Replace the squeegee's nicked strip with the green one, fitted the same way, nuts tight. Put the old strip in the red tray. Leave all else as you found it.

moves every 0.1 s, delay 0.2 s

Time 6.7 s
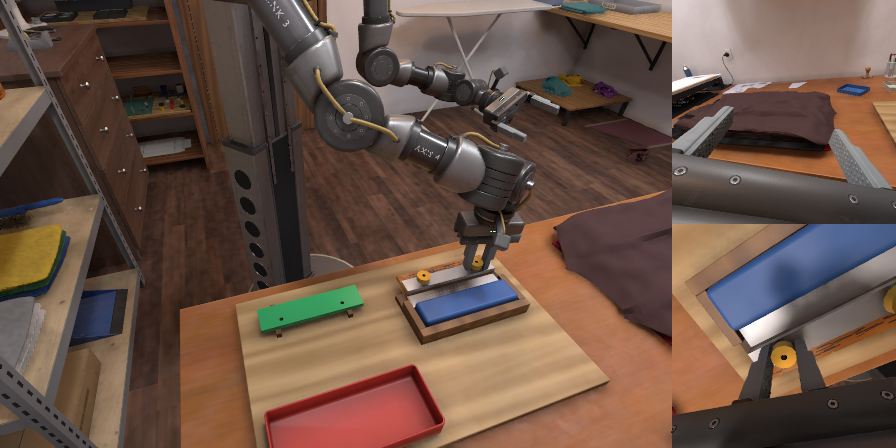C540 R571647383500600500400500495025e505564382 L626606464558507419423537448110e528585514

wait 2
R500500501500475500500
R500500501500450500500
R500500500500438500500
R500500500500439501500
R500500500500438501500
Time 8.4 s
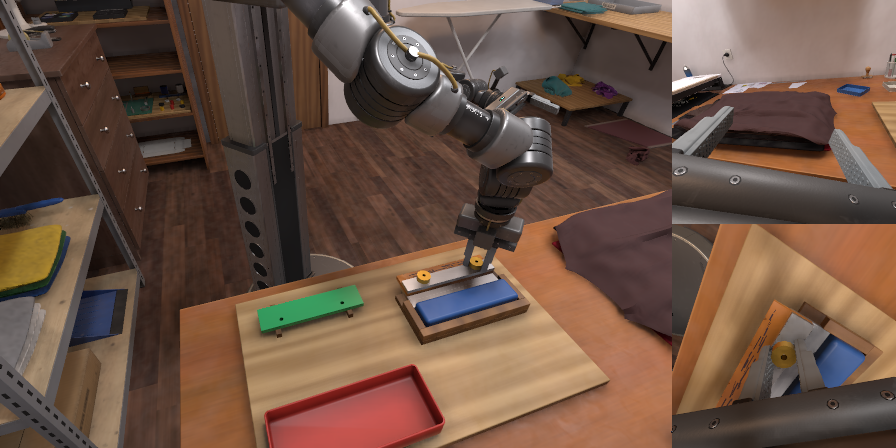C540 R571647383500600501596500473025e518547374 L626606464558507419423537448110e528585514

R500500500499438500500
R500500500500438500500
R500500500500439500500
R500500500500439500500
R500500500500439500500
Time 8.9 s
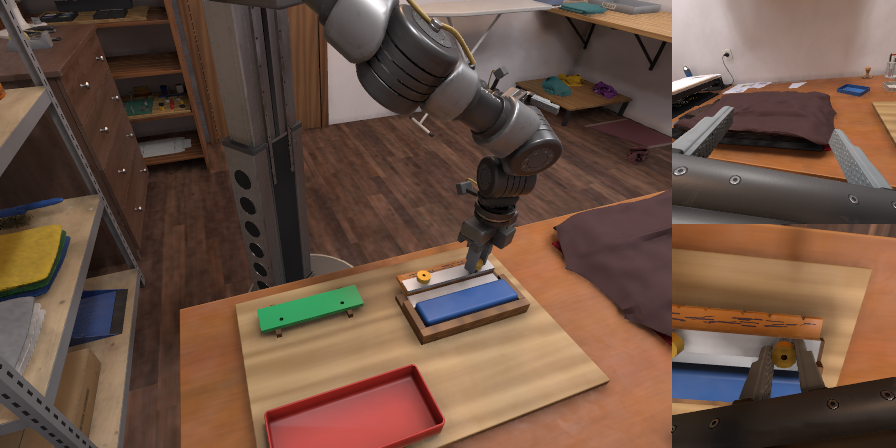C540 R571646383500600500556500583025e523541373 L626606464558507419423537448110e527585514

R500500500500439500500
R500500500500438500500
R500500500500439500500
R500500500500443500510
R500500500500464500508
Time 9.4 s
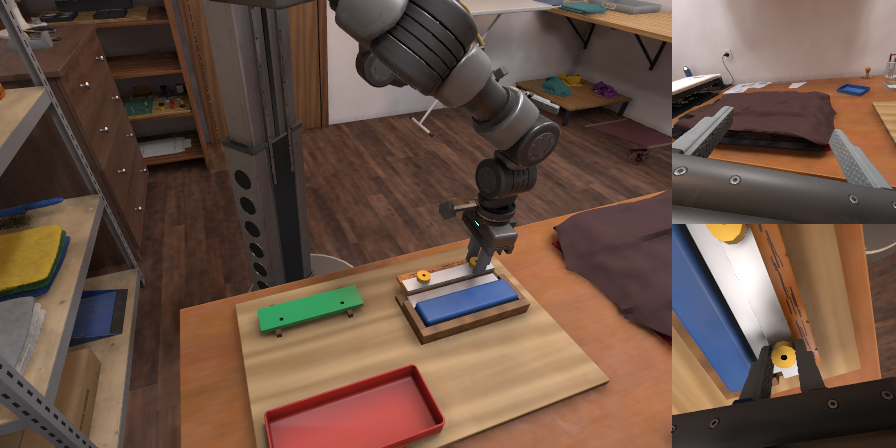C540 R571646383500600500460500592025e527535373 L626606464558507419423537448110e527585514

R500500500500486500500
hold
R500499500500505500500
R500499500500526500500
R500500500500548500500
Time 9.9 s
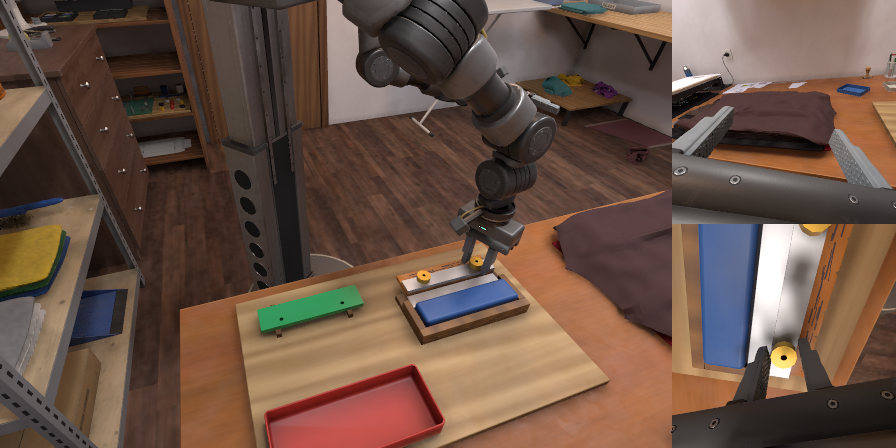C540 R571646383500600500434500575033e529533374 L626606464558507419423537448110e527585514

R500500499500559500500
R500500499500562500500
R500500500500561500500
R500500500499561500500
R500500500499561500500
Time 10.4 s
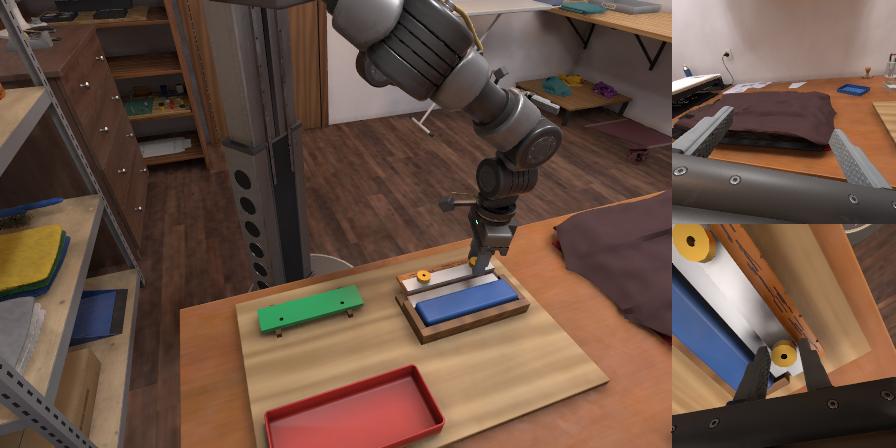C540 R571646383500600501529499596033e524539372 L626606464558507419423537448110e527585514

R500500500500562500500
R500500500500562500500
R500501500500562500500
R500501501500561500500
R500500500500561500500
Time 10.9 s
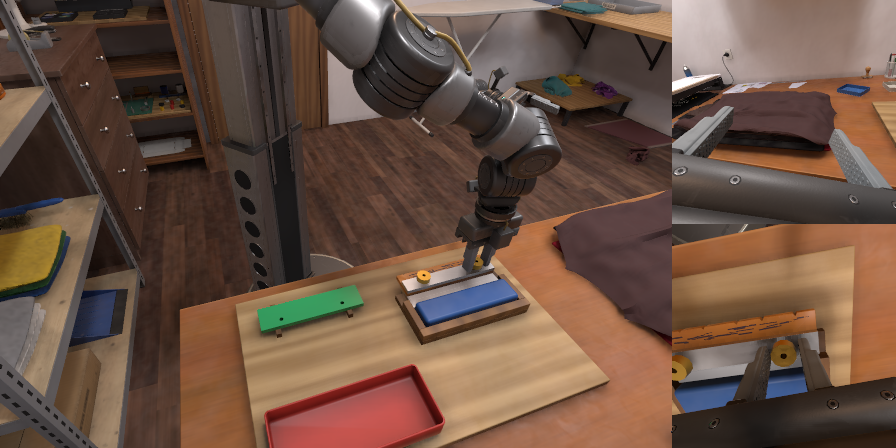C540 R571646383500600500599500515033e520545373 L626606464558507419423537448110e527585514

R500500500500561500500
R499500500500561500500
R500500500500561500500
R500500500500562500500
R500500500500562500500
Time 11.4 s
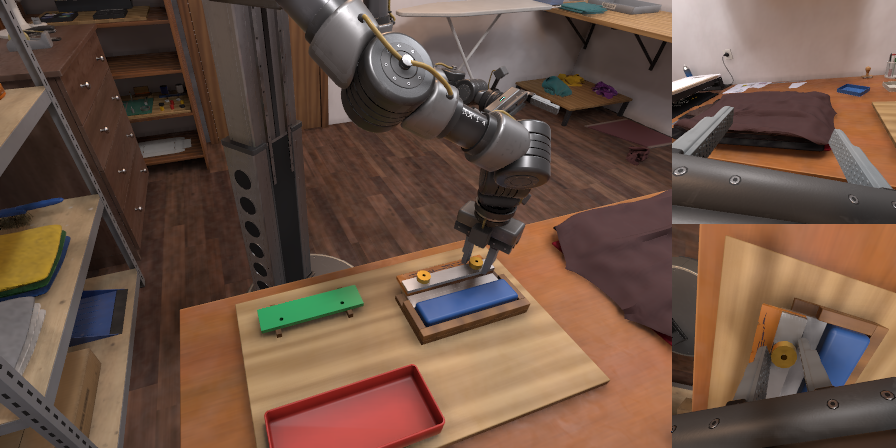C540 R571646383500600500547500412033e515551374 L626606464558507419423537448110e527585514

R500500500500560500500
R500500500500561500500e493509506
R500500500500561500500
R500500500500561500500
R500500501500561500500
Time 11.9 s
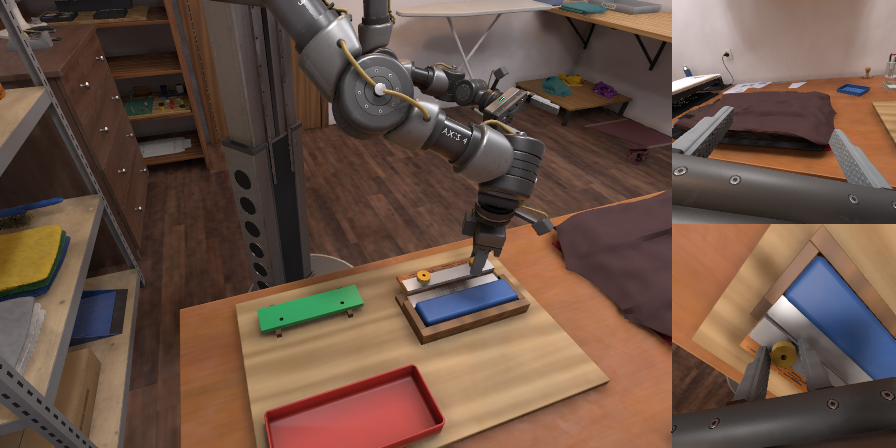C540 R571646383500600500450500413033e511557377 L626606464558507419423537448110e528584514

R500500501500561500500
R500500500500557500481
R499500500499536500500
R500500500499514500500
R501500500500502500500
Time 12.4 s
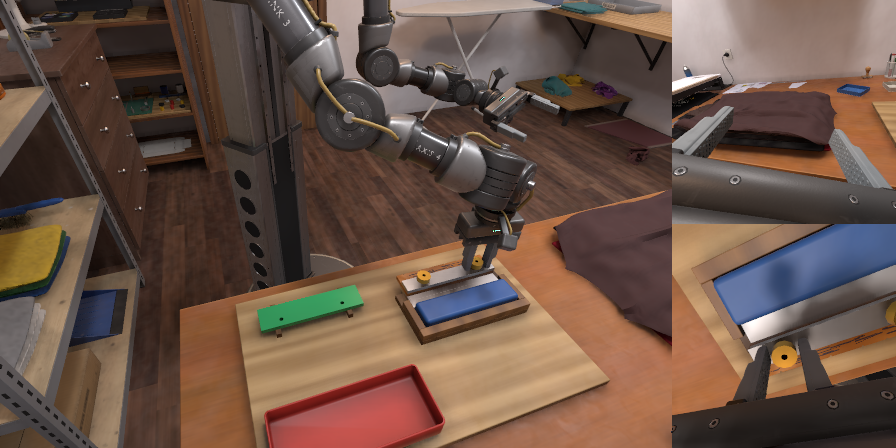C540 R571646383500600500400500493032e505564383 L626606464558507419423537448110e528585514

hold
hold
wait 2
R501500500500475500500
R501500500500450500500
R501500500500439500500e515483485
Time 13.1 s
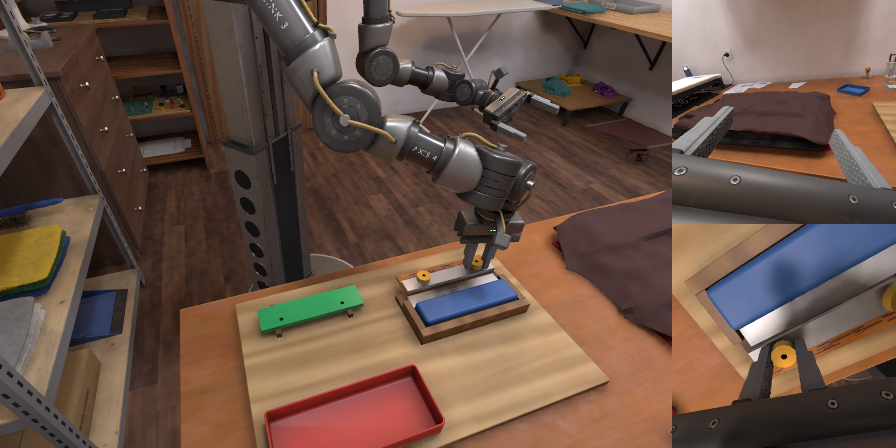C540 R571646383500600500400500492026e505563382 L626606464558507419423537448110e528585514

R500500500500437500500
R500500500500437500500
R500500500500439500500
R500500500500439500500
R500500500500438500500
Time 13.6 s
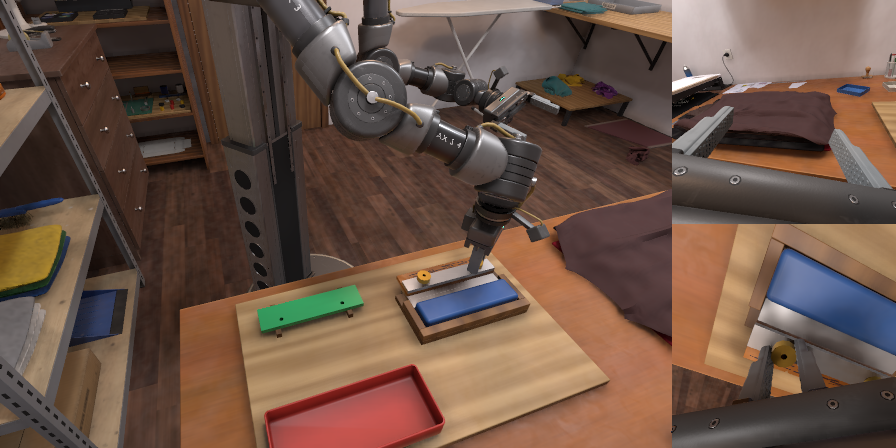C540 R571646383500600500472500404026e512556376 L626606464558507419423537448110e527585514

R500500500500439500500
R500500500500438500500
R500500500500438500500
R500500500500439500500
R500500500500439500500
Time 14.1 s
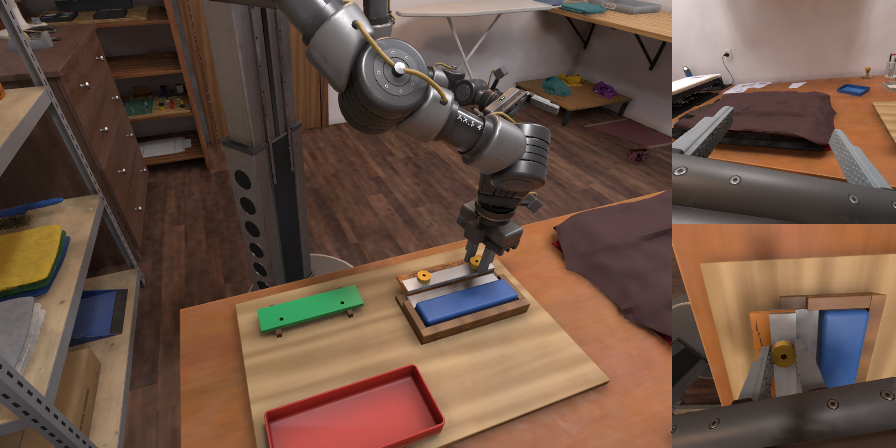C540 R571646383500600500567500426026e516550374 L626606464558507419423537448110e527585514

R500500500500439500500
R500500500500438500500
R500500500500439500500
R500500500500439500500
R500500500500438500500e509486499
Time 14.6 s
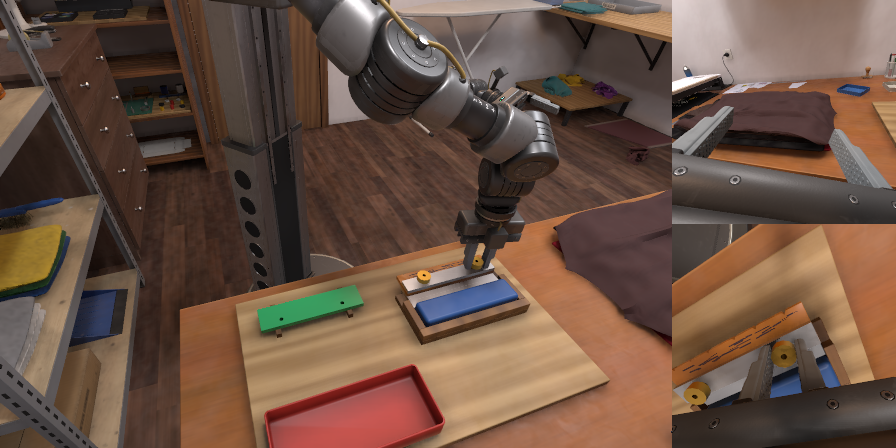C540 R571646383500600500596500527025e521544373 L626606464558507419423537448110e527585514

R500500500500439500500
R500500500500439499500
R500500500500439499500
R500500500500438500500
R500500500500438500500
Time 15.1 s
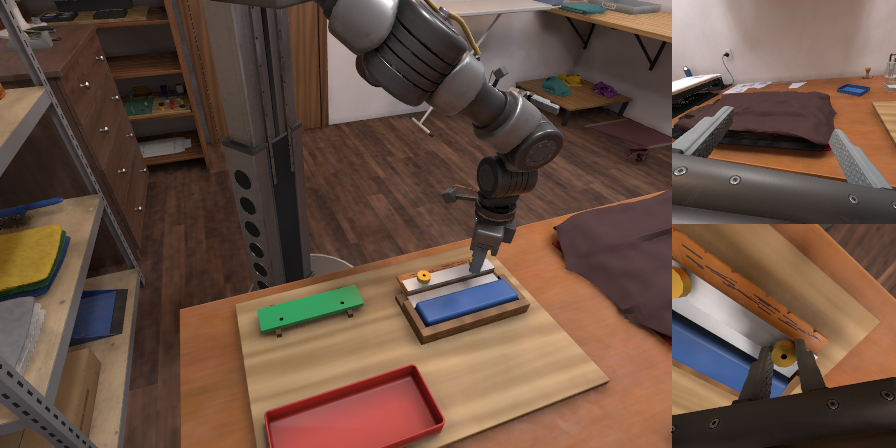C540 R571646383500600500518500598025e525538372 L626606464558507419423537448110e527585514

R500500500500443500510
R500500500500464500507
R500500500500486500500
hold
R500500500500504500500
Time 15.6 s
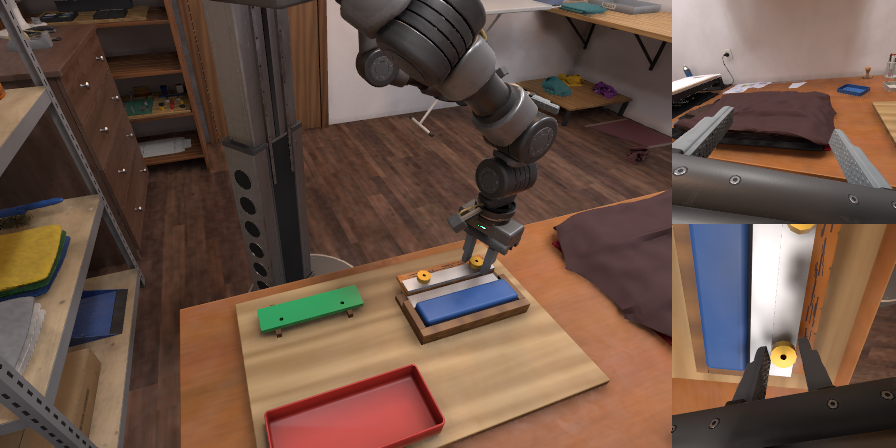C540 R571646383500600500434500576032e528533373 L626606464558507419423537448110e527585514

R500500500500525500500
R500500500500548500500
R499500499500560500500
R500500499500561500500
R500500500500561500500
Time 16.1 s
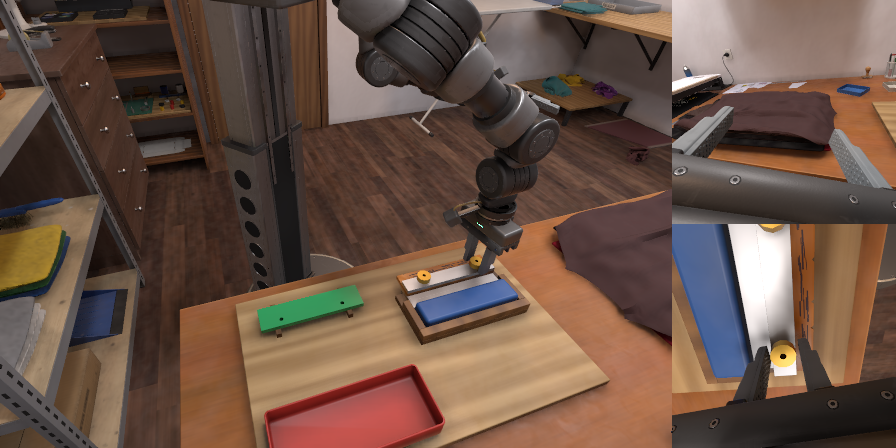C540 R571646383500600500475500597032e526537372 L626606464558507419423537448110e527585514

R500500500500561501500
R500500500500562501500
R500500501499562500500
R500500500499561500500
R500500500500561500500
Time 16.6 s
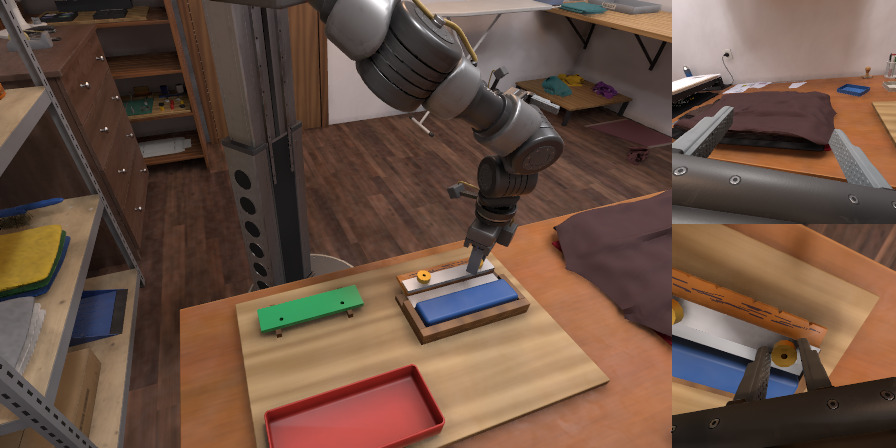C540 R571646383500600501577500564032e521543373 L626606464558507419423537448110e527585514

R499500500500561500500
R499500500500562500500
R500500500500561500500
R500501500500562500500
R500500500500561500500e495509504
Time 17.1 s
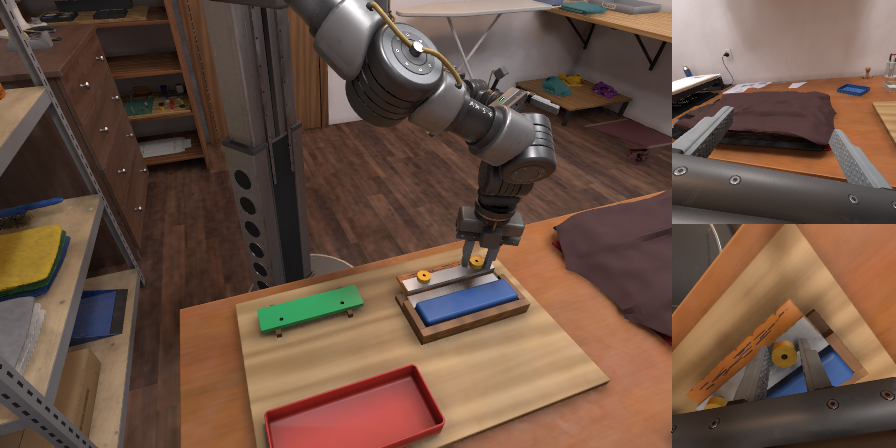C540 R571646383500600500586500449032e517549374 L626606464558507419423537448110e527585514

R500500500500561500500
R500500500500562500500
R500500500500561500500
R500500500500561500500
R500500500500562500500
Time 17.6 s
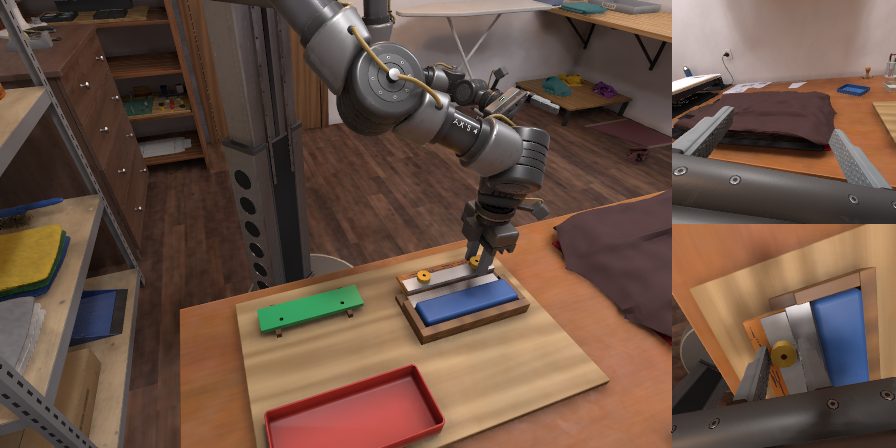C540 R571646383500600500491500400032e513555376 L626606464558507419423537448110e528585514

R500500500500561500500
R500500501500561500500e490513509
R500500501500561500500
R500500500499557500481
R499500500500536500500
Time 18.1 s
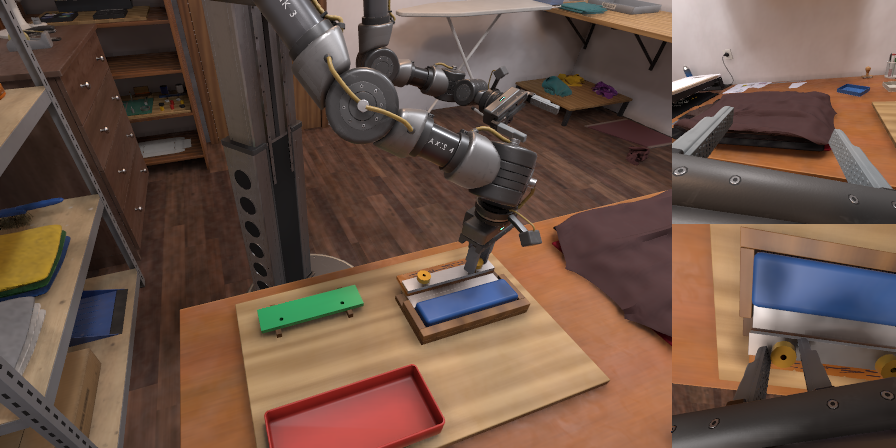C540 R571646383500600501406500465032e507562381 L626606464558507419423537448110e528585514

R500500500500514500500
hold
hold
hold
hold
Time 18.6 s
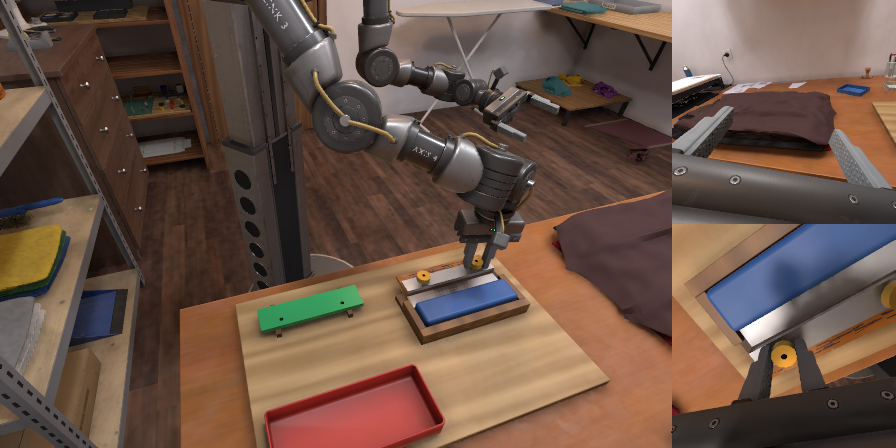C540 R571646383500600500400500497026e505564383 L626606464558507419423537448110e527585514

hold
R501501500500475500500
R501501500500450500500
R501501500500438500500
R501501500500438500500
R501501500500437500500
R501501500500438500500e512485492
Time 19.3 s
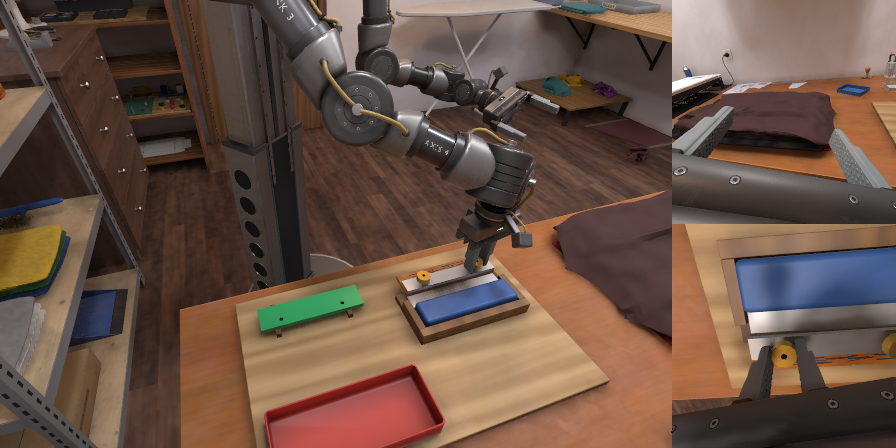C540 R571646383500600500432500427026e510559378 L626606464558507419423537448110e527585514

R500501501500438499500
R500501501500437499500
R500501501500438500500
R500501501500437500500
R500501501500439500500
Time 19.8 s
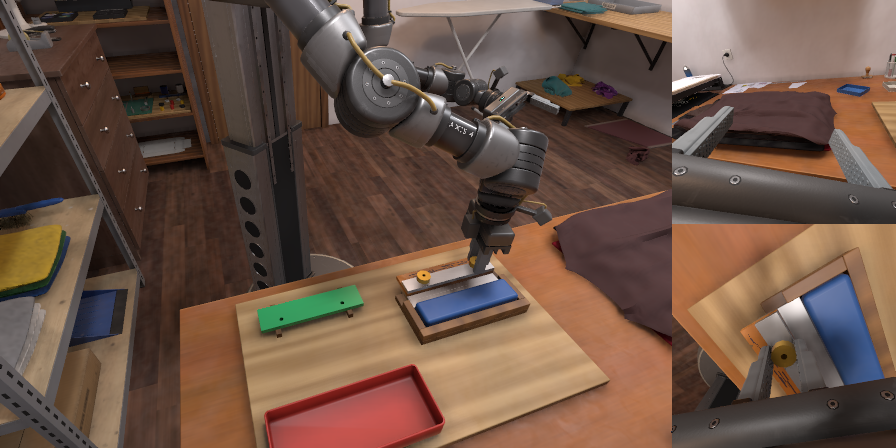C540 R571646383500600500526500404026e515552375 L626606464558507419423537448110e527585514

R500501501500438500500
R500501501500438500500
R500501501500437500500
R500501501500439500500
R500501501500438500500
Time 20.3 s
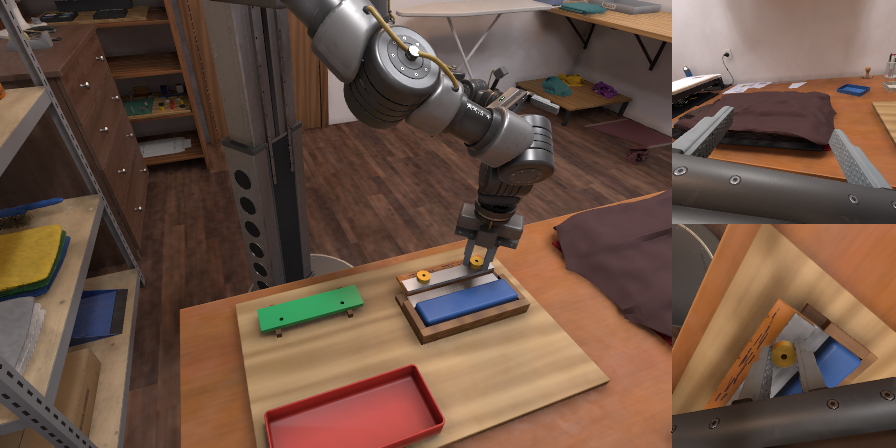C540 R571646383500600500600500493026e519547373 L626606464558507419423537448110e527585514

R500501500500439500500
R500501500500438500500e510486499
R500501500500438500500
R500501500500438500500
R500501500500438500500
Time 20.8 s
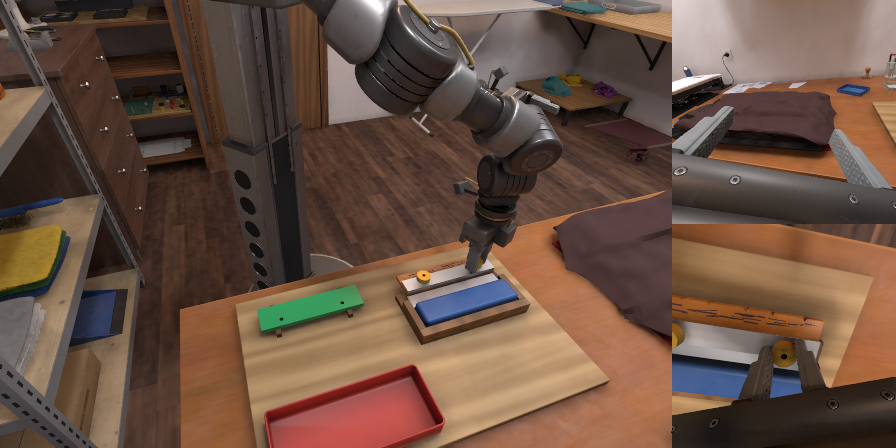C540 R571646383500600500559500581026e524540373 L626606464558507419423537448110e527585514

R500501500500438500500
R500501500500439500500
R500501500501443500510
R500501500501464500507
R500501500500485500500
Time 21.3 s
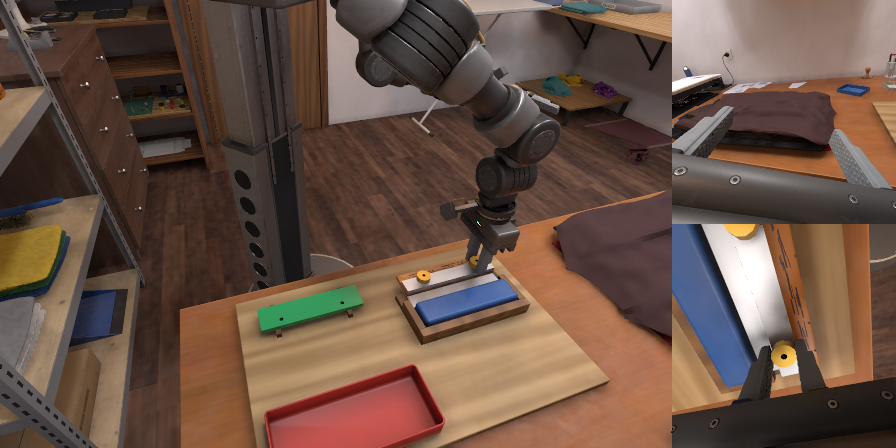C540 R571646383500600500453500588026e528534373 L626606464558507419423537448110e527585514

hold
R500499500500505500500
R500499500500526500500
R500500500500548500500
R500500500500559500500
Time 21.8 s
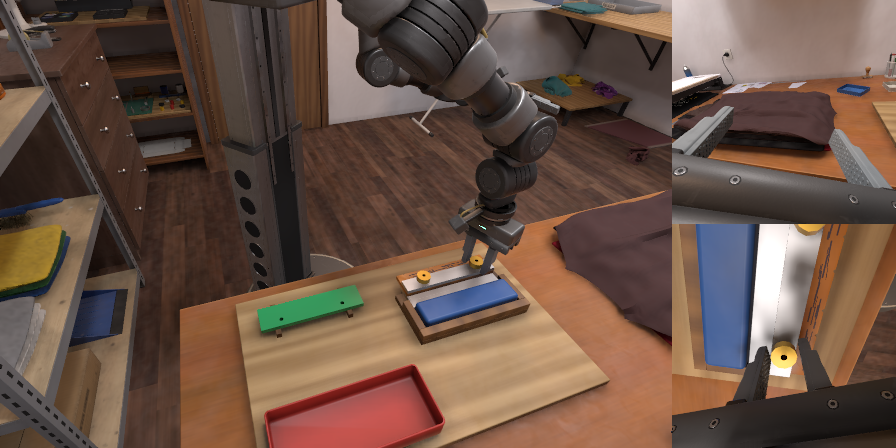C540 R571646383500600500440500580033e528534373 L626606464558507419423537448110e527585514

R500500500500562500500
R500500500500562500500
R500500500500562500500
R500500500499561500500
R500500500500561500500
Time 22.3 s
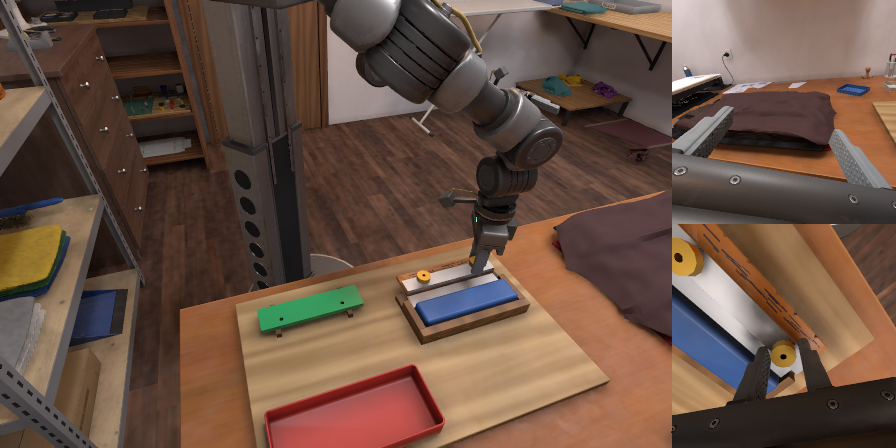C540 R571646383500600501551499586033e523540372 L626606464558507419423537448110e527585514

R500500500500561500500
R500500500500562501500
R500501500500561500500
R500500500500562500500
R500500500500561500500
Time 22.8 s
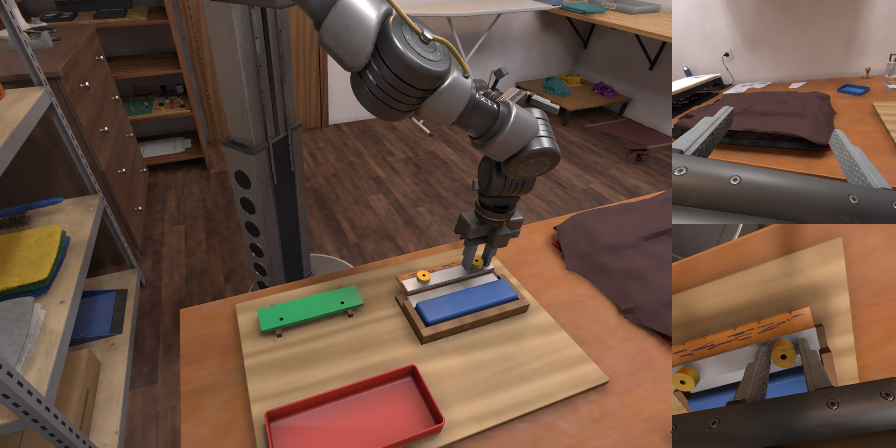C540 R571646383500600500600500491033e519547373 L626606464558507419423537448110e527585514

R500500500500562500500
R499500500500562500500
R500500500500560500500
R500500500500561500500e495508504
R500500501500561501500
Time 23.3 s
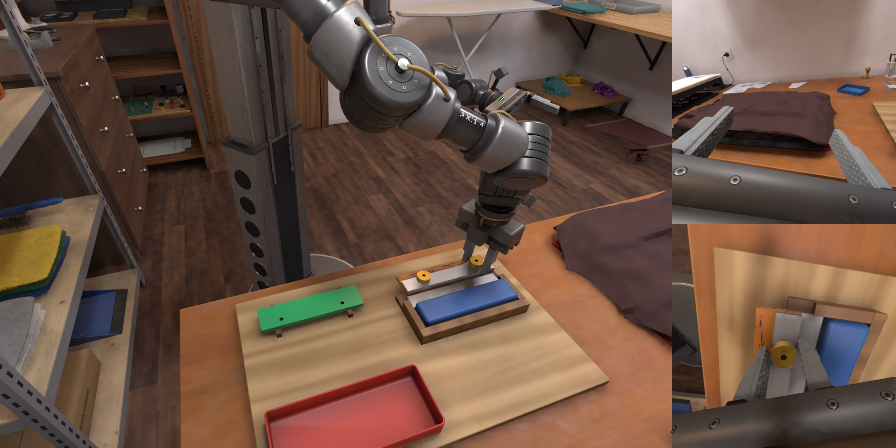C540 R571646383500600500545500411033e514553375 L626606464558507419423537448110e527585514

R500500500500562500500
R500501500500562500500
R500500500499561500500
R500500501500560500500
R500500501500562500500
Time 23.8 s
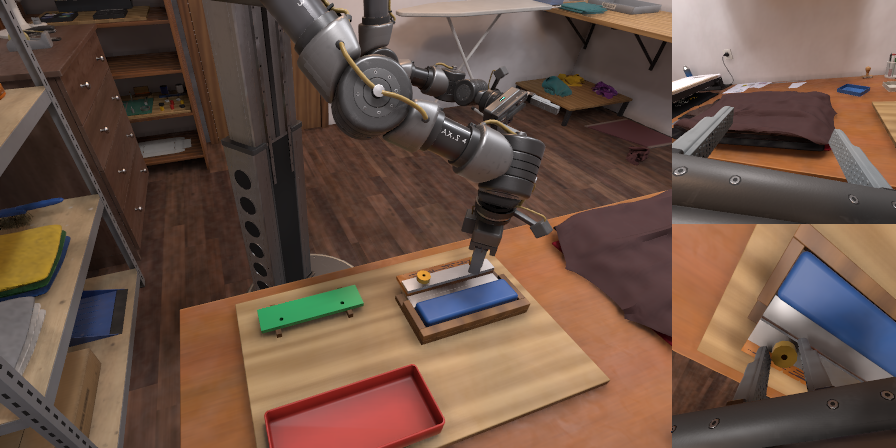C540 R571646383500600500439500421033e510558378 L626606464558507419423537448110e527585514

R500500500500558500481
R500500500499536500500
R499500500499514500500
R500500500
hold
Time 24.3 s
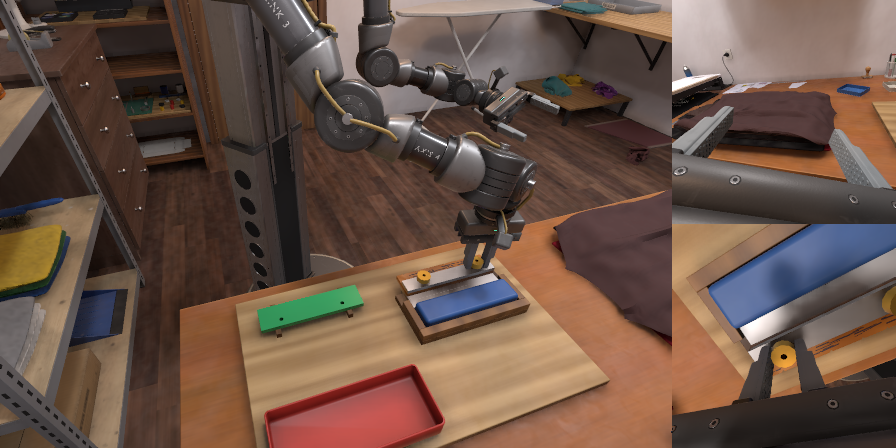C540 R571646383500600500400500497024e505564383 L626606464558507419423537448110e528585514

R500500500500499500500
hold
hold
R500500500500475500500
R500500500500450499500
R500500500500438500500
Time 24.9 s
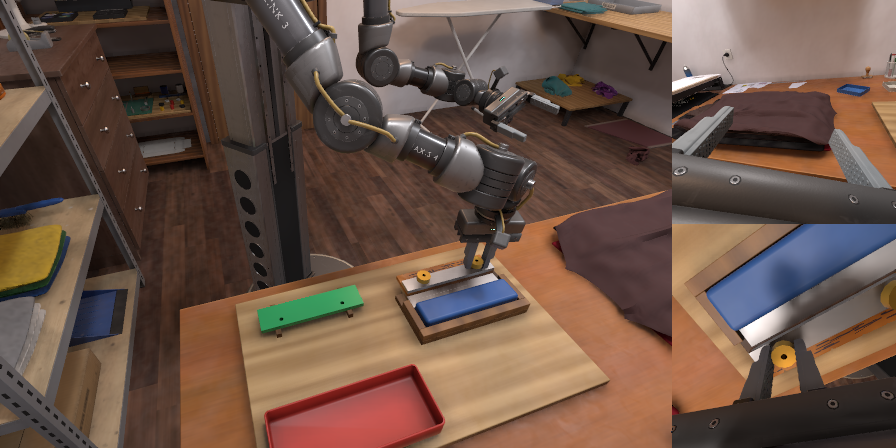C540 R571646383500600500401500485024e506563382 L626606464558507419423537448110e528585514

R500500500500439500500e514483487
R500500500500439500500
R500500500500438500500
R500500500500438500500
R500500500500439500500
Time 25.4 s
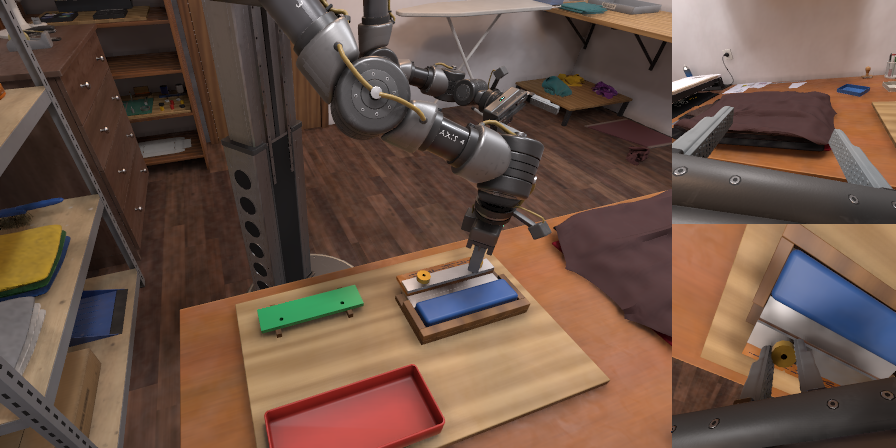C540 R571646383500600500471500404024e512555376 L626606464558507419423537448110e527585514

R500500500501438500500
R500500500500438500500
R500500500500439500500
R500500500501438500500
R500500500500438500500
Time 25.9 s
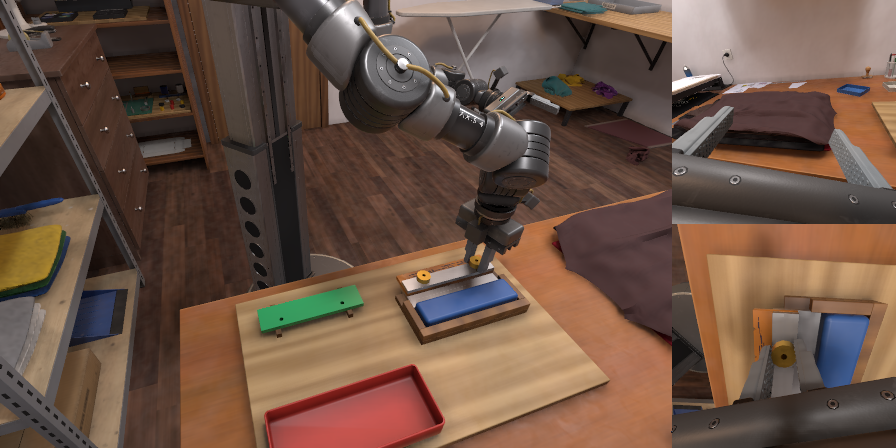C540 R571646383500600500581500441024e516550374 L626606464558507419423537448110e527585514

R500500500500439500500
R500500500500439500500
R500500500500439500500
R500500500500438500500
R500500500500438500500
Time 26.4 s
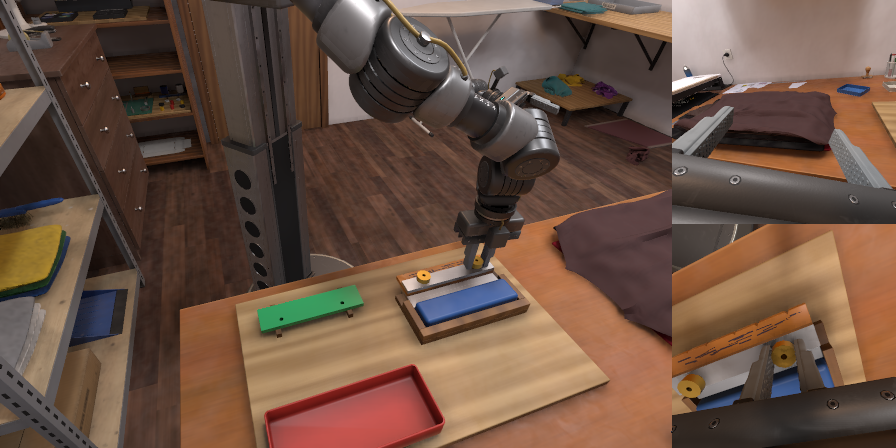C540 R571646383500600500593500537024e520544372 L626606464558507419423537448110e527585514

R500500500500439500500
R500500500500439500500
R500500500500438500500
R500500500500439500500e511485501
R500500500500438500500
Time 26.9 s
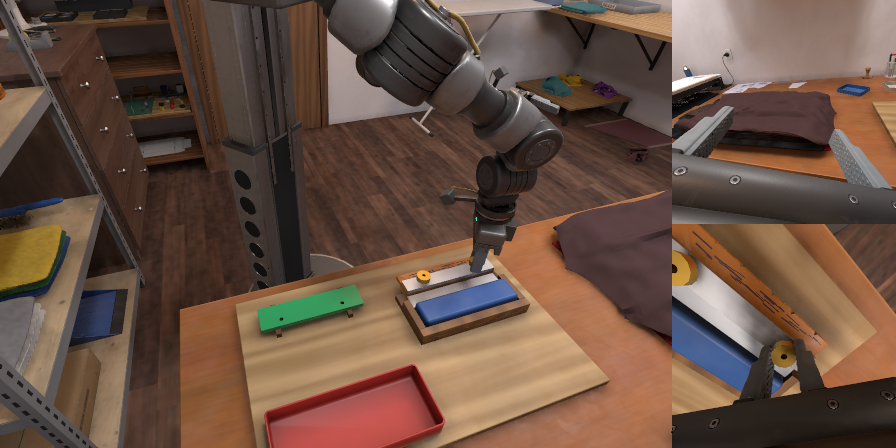C540 R571646383500600500507500600024e525538372 L626606464558507419423537448110e527585514

R500500500500443500510
R500500500500465500509
R500500499500486500500
hold
R500500500500504500500
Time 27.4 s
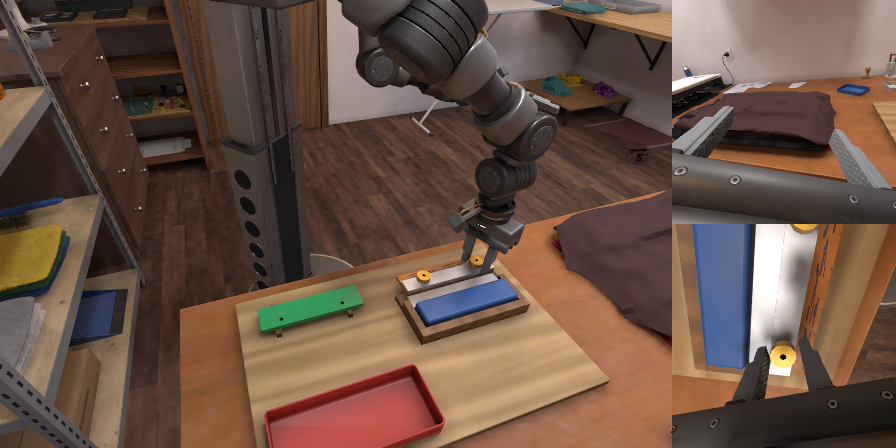C540 R571646383500600500434500575033e528533373 L626606464558507419423537448110e527585514

R500500500500523500500
R500500500500544500500
R500500500500555500500
R500500500500558500500
R500500500500557500500
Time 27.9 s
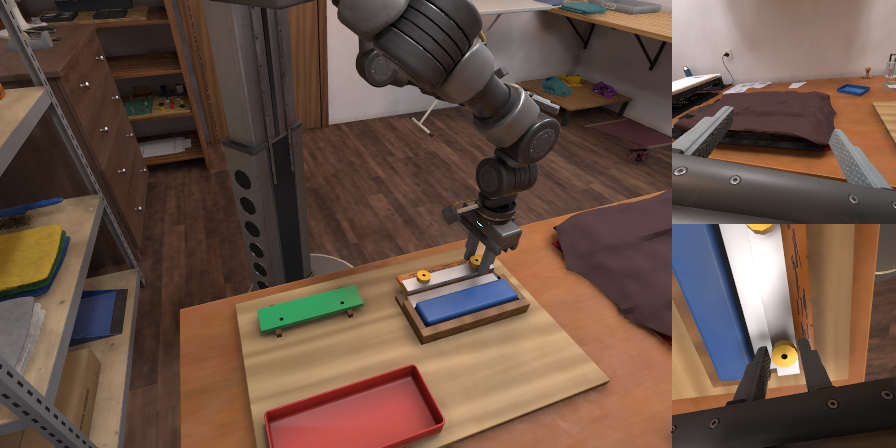C540 R571646383500600500482500598033e526536372 L626606464558507419423537448110e527585514

R500500500500557500500
R499500500500556500500
R500500500500556500500
R500500500500557501500
R500500500500557501500
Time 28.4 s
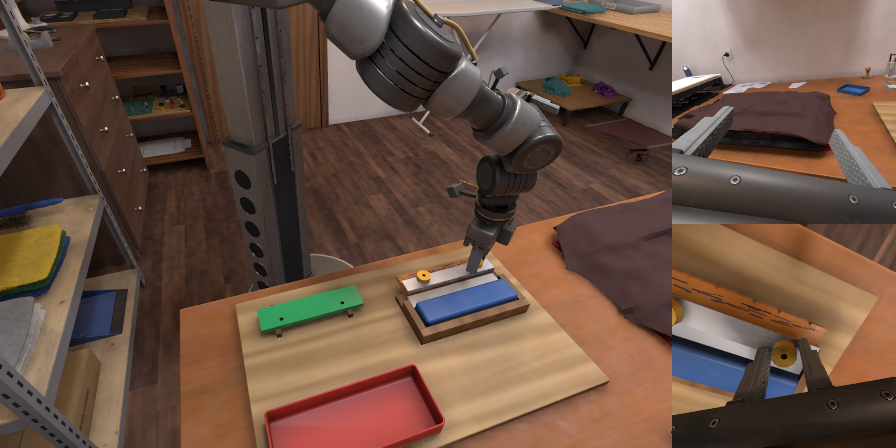C540 R571646383500600500582500557033e522542372 L626606464558507419423537448110e527585514

R500500501499556500500
R499500500499557500500
R500500500500556500500
R500500499500557500500
R500500500500557500500
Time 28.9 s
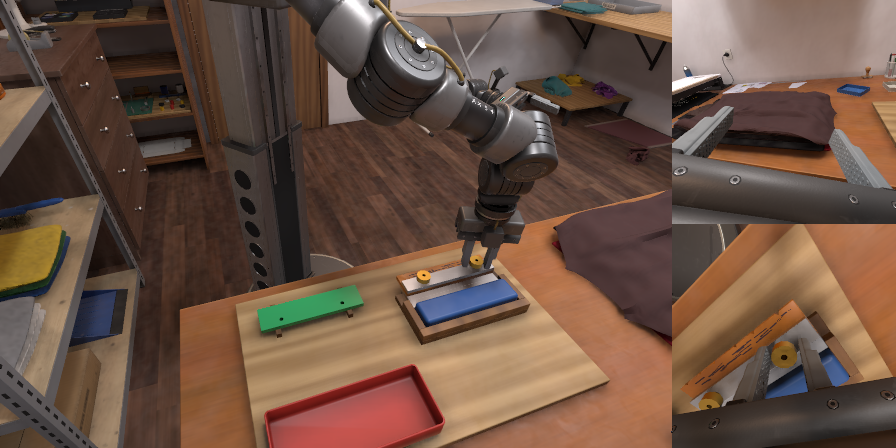C540 R571646383500600500591500458033e518548373 L626606464558507419423537448110e527585514

R500500500500557500500
R500500501500556500500
R500500501500556500500e493508504
R500500500500557500500
R500500500500556500500
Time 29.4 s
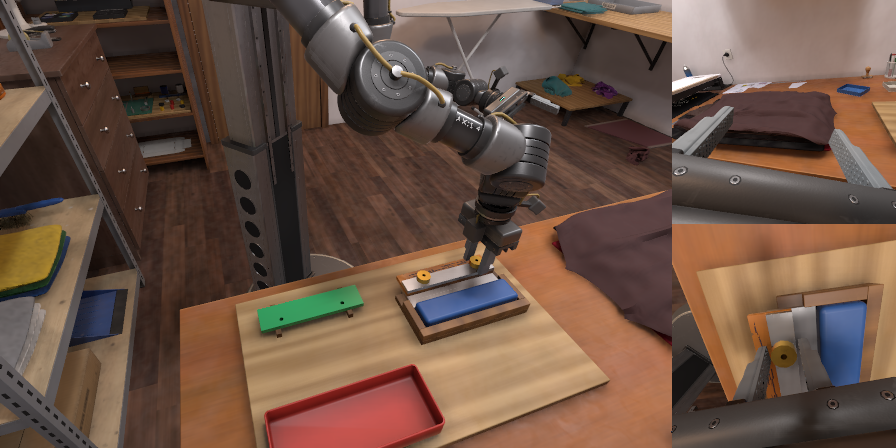C540 R571646383500600500510500401033e514553375 L626606464558507419423537448110e527585514

R500500500500557500500
R500500500499557500500
R500501500499556500500
R500500501500553500481
R500500500500534500500
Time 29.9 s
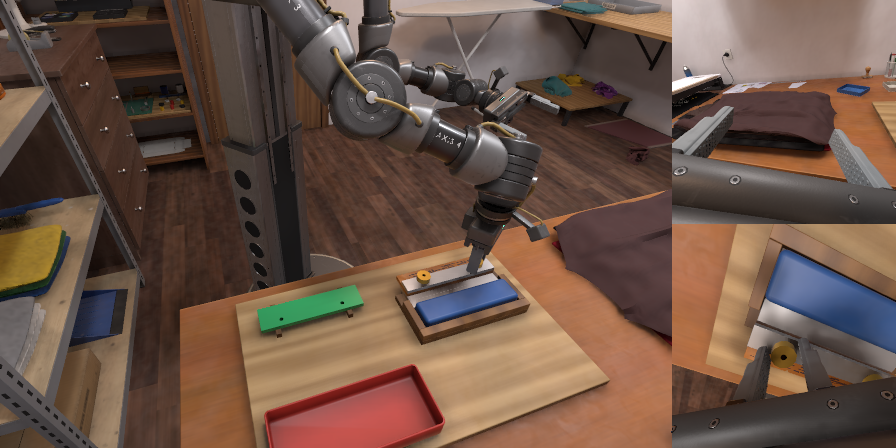C540 R571646383500600500420500441033e509559379 L626606464558507419423537448110e528585514

R500500500500513500500
Re501499498
hold
hold
hold
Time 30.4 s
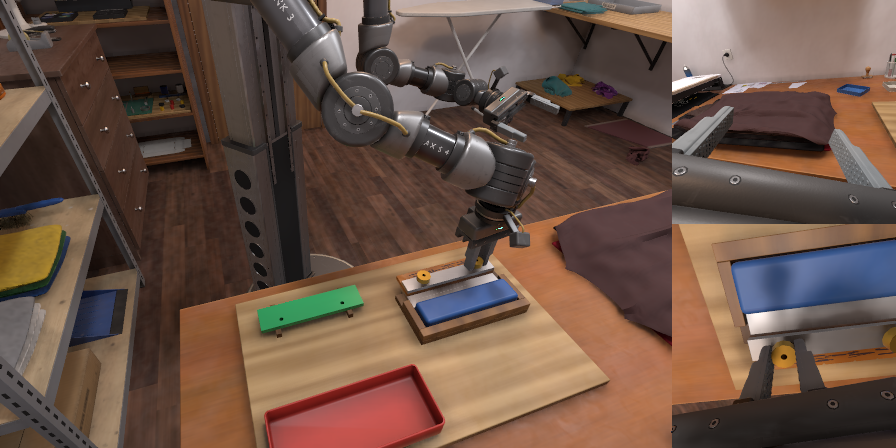C540 R571646383500600500409500459024e508561380 L626606464558507419423537448110e527585514

R500500500500475500500
R500500500500450500500
R500500500500439500500
R500500500500439500500
R500500500500439500500
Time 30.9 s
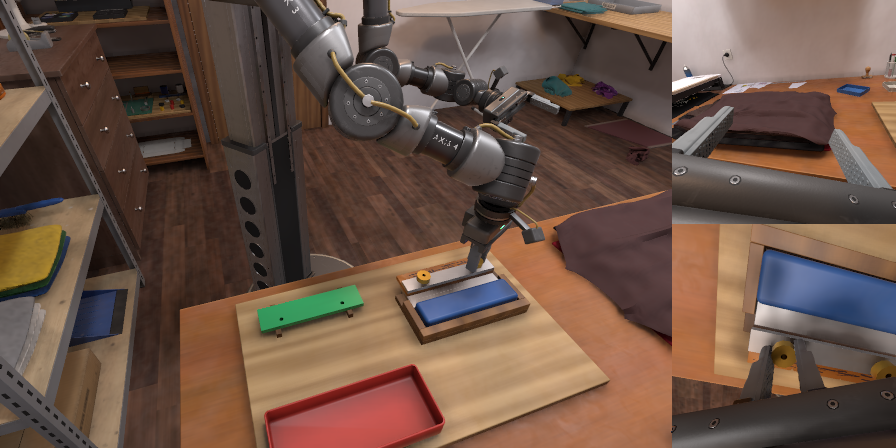C540 R571646383500600500446500416024e511557377 L626606464558507419423537448110e527585514

R500500500501439500500
R500500500501440500500
R500500500501439500500
R500500500500440500500
R500500500500440500500
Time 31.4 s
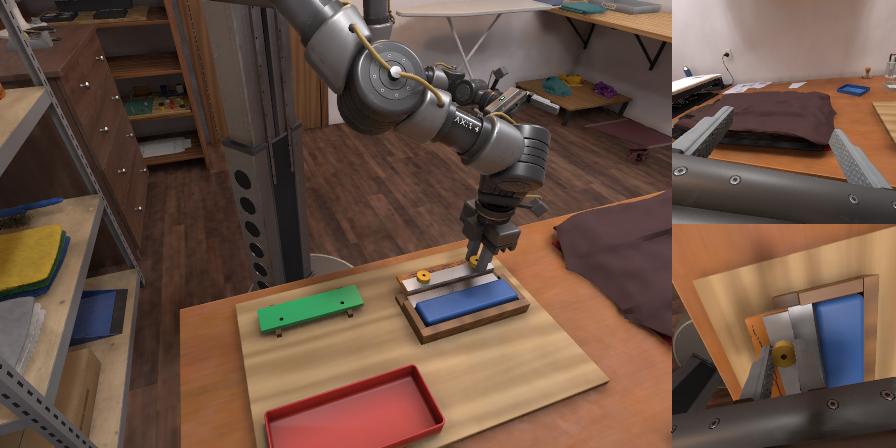C540 R571646383500600500560500420024e515551374 L626606464558507419423537448110e527585514

R500500500501439500500
R500500500501439500500e510486497
R500500500500439500500
R500500500500440500500
R500500500500439500500
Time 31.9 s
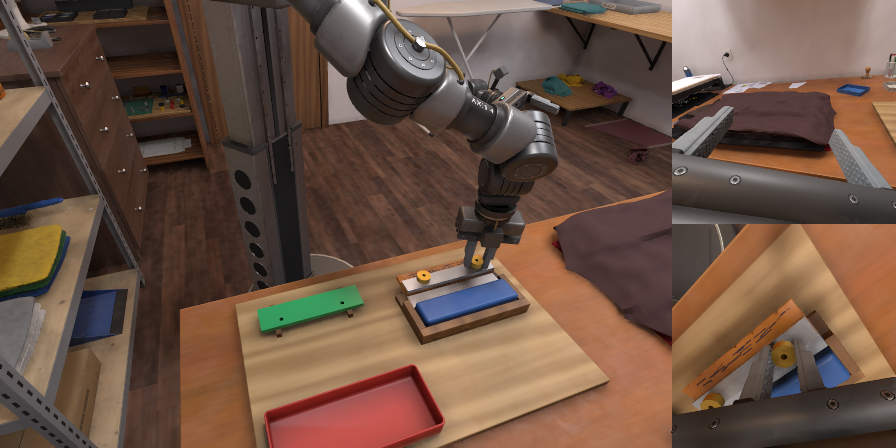C540 R571646383500600500600500507024e520545373 L626606464558507419423537448110e527585514

R500500500500440500500
R500500500500439500500
R500500500500438500500
R500500500500440500500
R500500500500440500500
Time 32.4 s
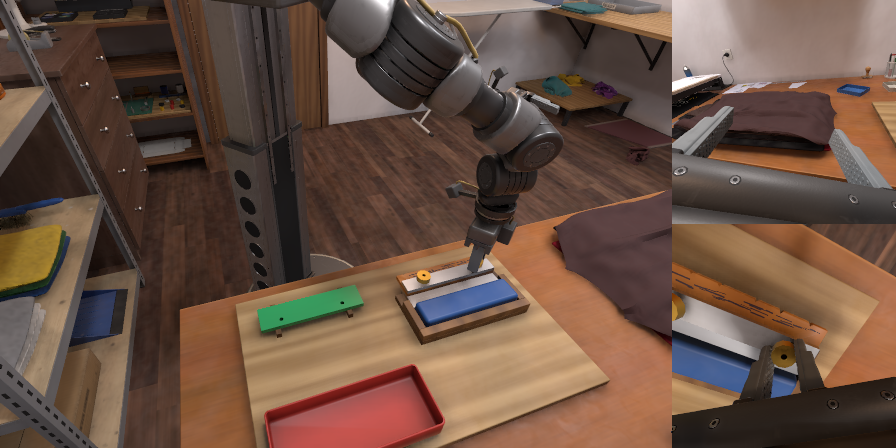C540 R571646383500600500527500596024e524539372 L626606464558507419423537448110e528585514

R500500500500440500500
R500500500500443500500
R500498500500464500500
R500494500
R500487500
